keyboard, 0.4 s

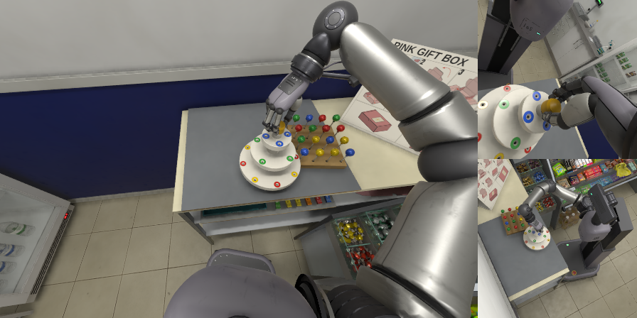R 97 294 290, 0 100 -1, -81 0 -58, 21, tips 12 21 105, 20 54 106, 4 55 105, -8 35 47. Base. Head 9 56. Camera 512, 0 83 55, 100 0 0

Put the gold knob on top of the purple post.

> d1 f1 e27 x15 thumb 0 2 -1 index -1 -1 -1 middle 1 0 -1 ring 0 1 -1
